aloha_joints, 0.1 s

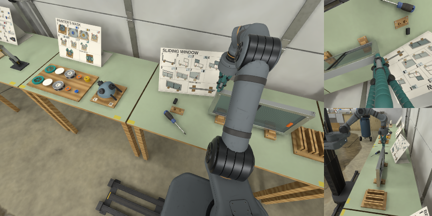R joints -24 20 43 75 -20 73 142, 650 99 248, 1 0 -100, -38 92 0, 7. Torso joints 877. Base. Camera 8 194 880, 54 20 -82, 34 -94 0
[-0.423, 0.346, 0.749, 1.303, -0.352, 1.268, 2.472, 0.06, 0.877, 0.000, 0.000, 0.000]

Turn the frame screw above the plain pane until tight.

[-0.421, 0.341, 0.753, 1.296, -0.359, 1.281, 2.470, 0.00, 0.877, 0.000, 0.000, 0.000]
